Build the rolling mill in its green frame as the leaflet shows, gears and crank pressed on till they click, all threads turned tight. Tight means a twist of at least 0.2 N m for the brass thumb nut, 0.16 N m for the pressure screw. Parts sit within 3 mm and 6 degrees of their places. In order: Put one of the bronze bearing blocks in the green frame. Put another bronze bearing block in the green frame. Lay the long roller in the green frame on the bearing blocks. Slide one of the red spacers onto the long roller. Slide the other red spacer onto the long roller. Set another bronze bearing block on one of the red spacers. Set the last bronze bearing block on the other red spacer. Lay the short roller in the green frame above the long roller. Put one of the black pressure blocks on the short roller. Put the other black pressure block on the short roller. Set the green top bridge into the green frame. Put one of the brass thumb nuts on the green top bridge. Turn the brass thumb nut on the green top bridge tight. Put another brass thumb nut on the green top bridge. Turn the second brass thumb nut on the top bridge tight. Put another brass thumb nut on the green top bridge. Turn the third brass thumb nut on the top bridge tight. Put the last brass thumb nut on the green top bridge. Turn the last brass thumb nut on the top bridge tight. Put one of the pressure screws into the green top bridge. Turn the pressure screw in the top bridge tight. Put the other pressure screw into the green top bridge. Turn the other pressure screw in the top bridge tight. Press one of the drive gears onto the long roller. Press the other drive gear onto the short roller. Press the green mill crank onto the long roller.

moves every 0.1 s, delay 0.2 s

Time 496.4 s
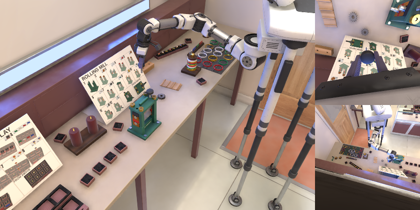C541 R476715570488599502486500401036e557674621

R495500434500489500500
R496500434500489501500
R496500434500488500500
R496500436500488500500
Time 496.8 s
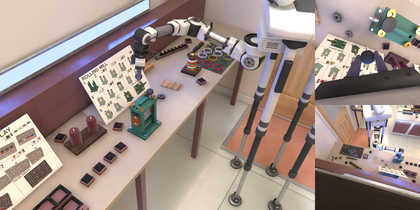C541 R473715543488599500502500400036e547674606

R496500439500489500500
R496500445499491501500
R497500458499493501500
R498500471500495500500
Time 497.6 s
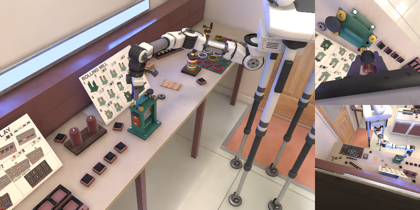C541 R470715506488599497524500403036e537674574

hold
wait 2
R503509499
R505517499499500499500
R504519499
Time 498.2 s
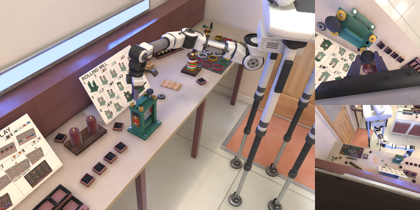C541 R470715506488599497524500403036e537675574

R502513500499500499500
R502509499
R501506500
R500504500
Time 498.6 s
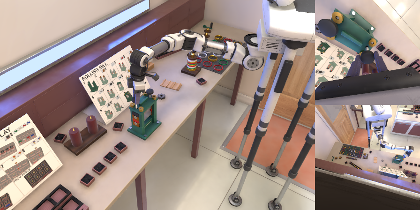C541 R472721506489599496524499403036e536678576

hold
hold
hold
hold
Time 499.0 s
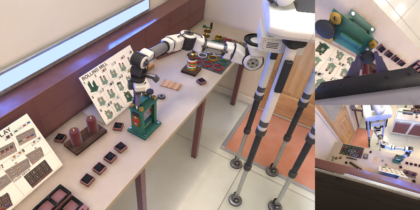C541 R472723506490599496524498403036e536679577

R500503500
R501507499
hold
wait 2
R500502499500500500510
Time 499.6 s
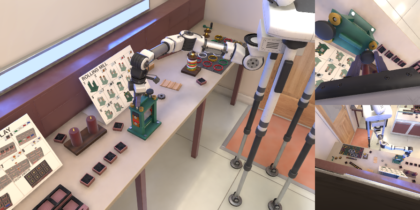C541 R472725506489599496524499403036e536679577

R499502499500500500506
hold
hold
hold
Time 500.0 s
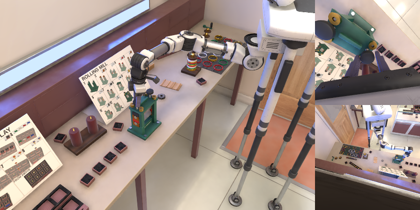C541 R472725506489599496524499403042e536679577

hold
hold
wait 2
R501499501501500496500
R501499501502500493500
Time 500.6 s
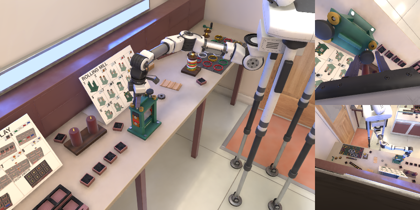C541 R472725506489599496524499403042e536680577

R501499501503500492500
R501499501502500494500
R501499500501500497500
hold
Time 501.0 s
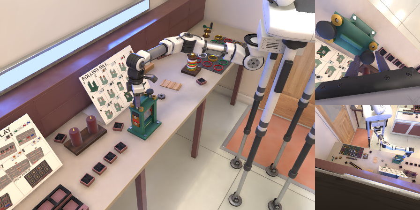C541 R473725506498600499524499403042e535680573

hold
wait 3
R499500500
hold
hold
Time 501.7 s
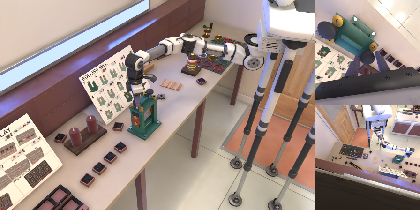C541 R473725506500600499524499403042e535680571

hold
R500500500500500500492
hold
hold
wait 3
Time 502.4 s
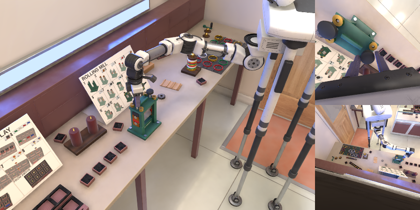C541 R472725506500600499524499403037e535680571

R500500500501513500496
R500500500501536500500
R500500500500553500500
R500500500500560500500
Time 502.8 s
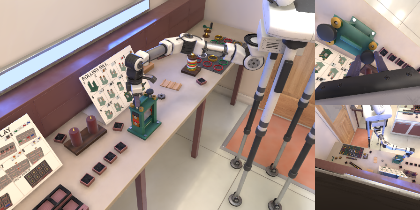C541 R472725506500600500512500401037e535680570

R500500500500561500500
R500500500500561500500
R500500500500561500500
R500500500501561500500
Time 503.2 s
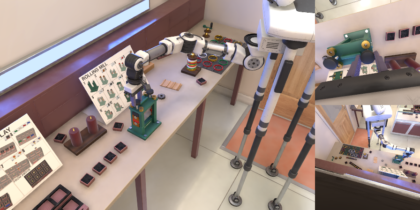C541 R472725506500600499434499425037e535678570

R500500500501561500500
R500500501500561500500
R500500501500561500500
R501500501500561500500
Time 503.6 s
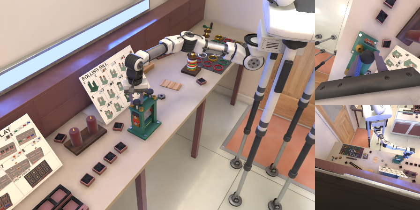C541 R472725506500600500400500502037e536677570

R501500500500561499500
R501500500500561499500
R501500500501561499500
R501500500501561500500
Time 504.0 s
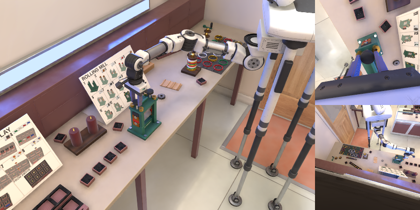C541 R472725506500600499437501577037e536675570

R501500500501560500500
R501500500500560500500
R501500500500561499500
R501500500500561499500
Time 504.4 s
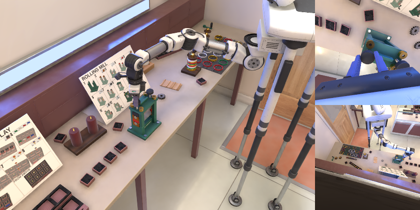C541 R472725506500600499517501598037e537673570

R501500500501561500500
R501500500501561500500
R501500500501561499500
R501500500500561499500
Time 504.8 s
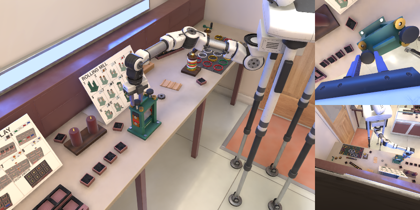C541 R472725506499600500586501550037e537671570

R501500500500548500510
R501500500500525500506
hold
hold
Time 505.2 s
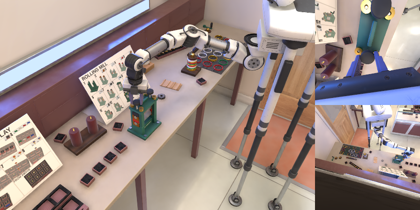C541 R472725506499600499598500479037e538668569

hold
hold
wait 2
R500500500500476500500
R500500500500452500500
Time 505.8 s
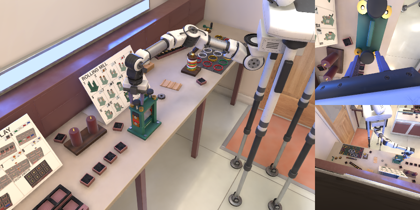C541 R473725506500600500597500477043e538668569

R499500500500440500500
R499501500500439500500
R500500500500438500500
R500500500500438500500
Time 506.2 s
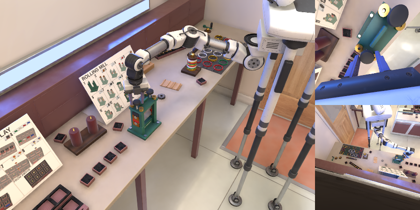C541 R473725506500600500595500530043e538670569

R500500500500439500500
R500500500500439500500
R500500500500439500500
R500501500499439500500
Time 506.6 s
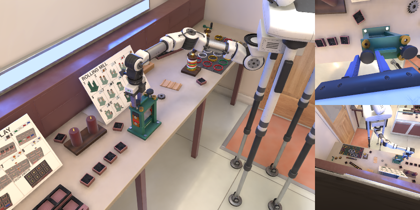C541 R472725506500600500538500592043e537673570

R500501500500439500500
R500500500500438500500
R500499499500438500500
R500500500500439499500
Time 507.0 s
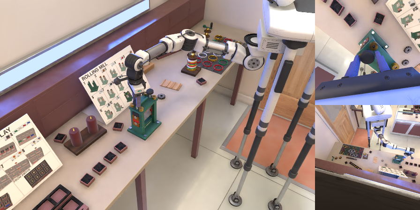C541 R472725506500600500454500589043e536675570

R500500500500439500500
R500500500499439500500
R500500500499438500500
R500500500500438500500
